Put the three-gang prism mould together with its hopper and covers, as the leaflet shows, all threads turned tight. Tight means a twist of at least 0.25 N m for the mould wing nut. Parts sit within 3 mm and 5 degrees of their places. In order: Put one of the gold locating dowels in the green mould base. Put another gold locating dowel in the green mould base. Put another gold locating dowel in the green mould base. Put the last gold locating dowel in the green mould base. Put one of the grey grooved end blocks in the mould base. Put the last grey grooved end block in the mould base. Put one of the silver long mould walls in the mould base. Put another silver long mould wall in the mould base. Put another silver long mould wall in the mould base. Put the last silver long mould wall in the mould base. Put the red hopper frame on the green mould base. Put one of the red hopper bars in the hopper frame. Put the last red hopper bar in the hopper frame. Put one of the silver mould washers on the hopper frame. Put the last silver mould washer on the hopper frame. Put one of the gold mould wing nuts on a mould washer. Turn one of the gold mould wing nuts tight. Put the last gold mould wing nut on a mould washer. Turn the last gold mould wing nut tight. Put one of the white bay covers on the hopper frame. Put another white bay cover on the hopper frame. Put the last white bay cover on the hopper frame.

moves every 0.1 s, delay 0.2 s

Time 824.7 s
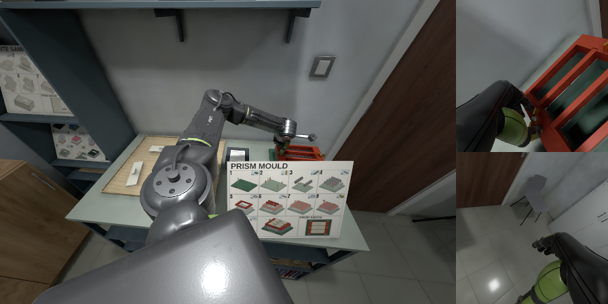C543 R611555173500600500591500542096t515488623i521606624m504606625r487607622l472604602e562552107 L570632393502600498468499405008t515469625i515436626m507457575r490460566l479461560e491555358 E566543

L499498499500515500500t500495500i501505500
L499499500500518499500t501492497i501509497m500500499l500500499
L499499500500518499500t502475489i504526488m500500497r500500497l500500498
L499499499501518500500t504461479i508538478l501500497
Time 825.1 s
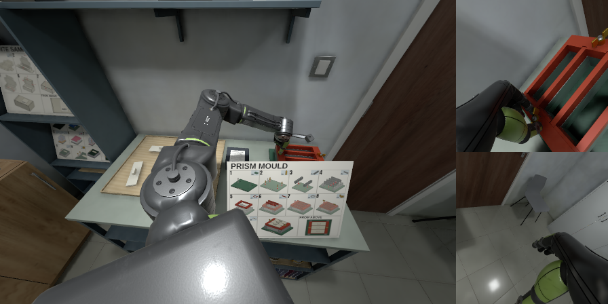C543 R611555173500600500591500542096t515488623i521606624m504606625r487607622l472604602e562552107 L570632393502600498451499413004t516466625i515439626m507457574r490460566l479461560e487555358 E566543

L501499498500519500500t503459476i508541474m500500497r500500497
L502498498500519499500t500459476m500500497r500500497l501499497
L501498498500518499500i509541474m500500497r500500497
L502498498500514499500t498460477m500500497r500500497l500500498
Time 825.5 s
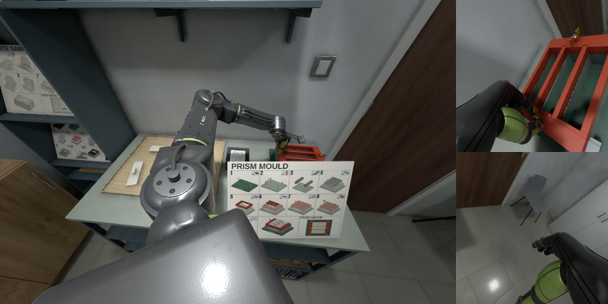C543 R612555173500600500591500542096t515488623i521606624m504606625r487607622l472604602e562551107 L570632393501600499427500432000t522463623i516440625m507457570r490460562l479460556e483555358 E566543

L502498497500509499500t496461477m500500497r500500497l500500498
L502498497500507500500
L502498497499507500500t495461477i509542474m500500497r500499498l500499498e504497501
L502498497499507500500
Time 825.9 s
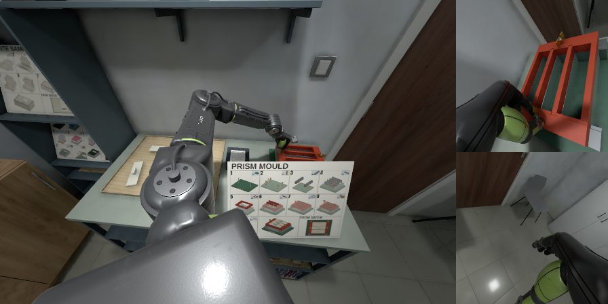C543 R612555173500600500591500542096t515488623i521606624m504606625r487607622l472604602e563551107 L570632393501600499419501441000t523463623i516440625m507456567r490460559l479460553e482555358 E566543

L503498497500507500500t494461477i509542473m500500497r500499498l500499498
L502498497500508500500
L502498496500508499500
L502498496500507499500t493461477m500499499r500498499l500499500
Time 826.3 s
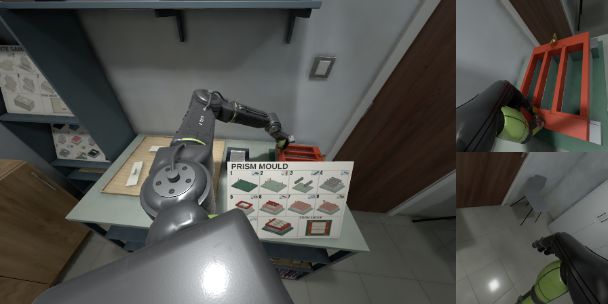C543 R611555173500600500591500542096t515488623i521606624m504606625r487607622l472604602e562552107 L570632393501600499414500449000t523463623i516440625m507456564r490459557l478459551e482555358 E566543

L500499499500500500500
hold
Lt492461477i509542472
hold
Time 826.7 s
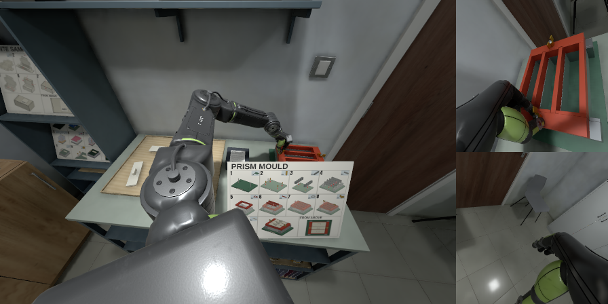C543 R611555173500600500591500542096t515488623i521606624m504606625r487607622l472604602e562552107 L569632394502600499413501450000t523463623i516440625m507455563r490458556l478458551e482555358 E566543

hold
L500498499500500500500t493462478i508541474
L501498498500494500500t495481493i504522491
L502498497499488500500t500501500i500500501
L502498497499485500500t501502500i500497500
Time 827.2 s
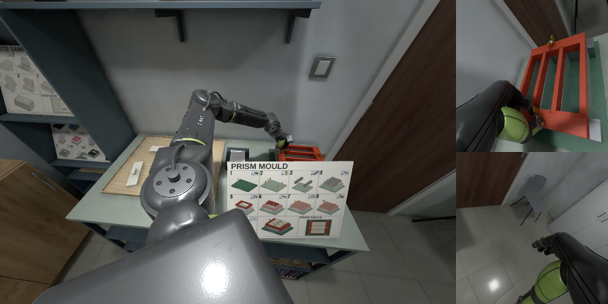C543 R611555173500600500591500542096t515488623i521606624m504606625r487607622l472604602e562552107 L570632393502600499415501447001t522463624i516440625m507455563r490458556l478458551e482555358 E566543

L502497497500485500500t501503499i500496499
L502496497500491500500t498507499i500494499m500500502r500501502l500501502
L501494498t495507500i500494500m500500504r500501504
L500490498t494505501i500494500m500502508r500503505l501502505
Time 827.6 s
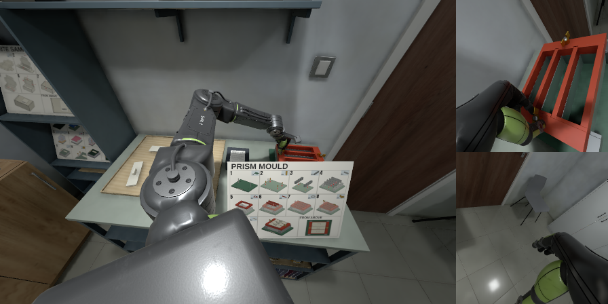C543 R611555173500600500591500542096t515488623i521606624m504606625r487607622l472604602e562552107 L570632393502600499427500431010t521470623i515434625m507456564r490458557l478459552e483555358 E566543

L499486499m499501508r500501506l500501504
L499485500t497500500i500498500m499500506l500500503
L498488500i499503500m500500502r500499503l500500502
L499493499t499500500i500504500m500500502r500500502
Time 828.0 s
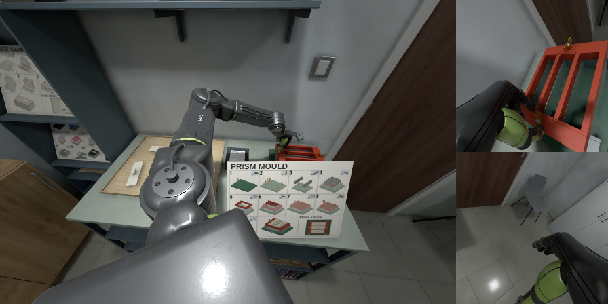C543 R611555173500600500591500542096t515488623i521606624m504606625r487607622l472604602e562552107 L570627392502600499427501431015t516473624i515429625m506457572r490460563l478460557e482553358 E566543

Li500504500r500500502l501501502
hold
hold
Ll500500501
Lt499504501i500495501m500500504
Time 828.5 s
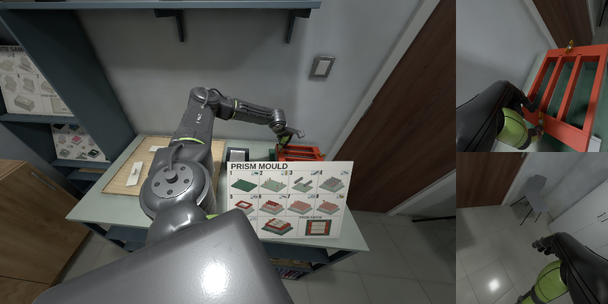C543 R611555173500600500591500542096t515488623i521606624m504606625r487607622l472604602e562552107 L570626392502600499427500432014t515473624i515433625m506457574r490460566l479461559e481553358 E566543

L499498500t499515502i500482502m499496521
Lt499529501i503472501m498475542
Lt500532498i507470498m499451544
Lt501524496m501444526
L499499499t501512497i505490498m502464507
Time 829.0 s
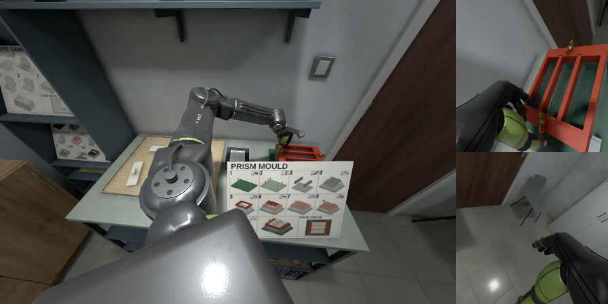C543 R611555173500600500591500542096t515488623i521606624m504606625r487607622l472604602e562552107 L570625393502600499427500432067t514500626i518404626m504433618r490460566l479461560e481553358 E566543

Lm501482500
hold
hold
hold
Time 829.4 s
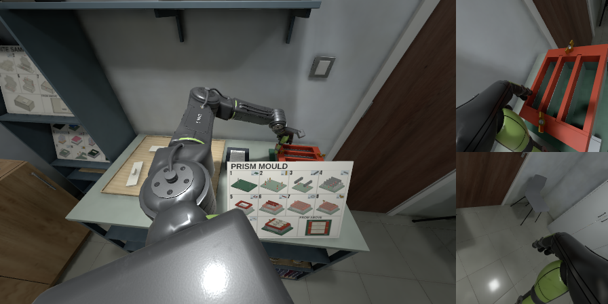C543 R611555173500600500591500542096t515488623i521606624m504606625r487607622l472604602e562552107 L570625392502600499427500431096t515512623i523395625m506394625r490460566l479461560e481553358 E566543

hold
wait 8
L495487500t500483502i500512501m500512500
L488478502500501500500
L472482507499504500500t500485501i500511500m500511500
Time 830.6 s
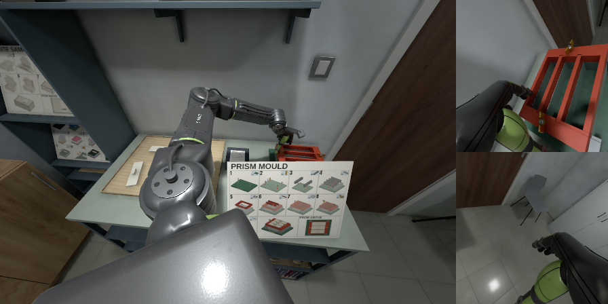C543 R611555173500600500591500542096t515488623i521606624m504606625r487607622l472604602e562552107 L569622393502600499427501432086t515503624i523403626m506401626r490460566l479461560e480553358 E566543

L456493511498508499500t500490500i501510500m500512500
L447500513498509499500t499488500i501511500m500512500
L445503513498509499500t500487500i500510500m500512500
L445504513497509499500t500490500i500510500m500512500
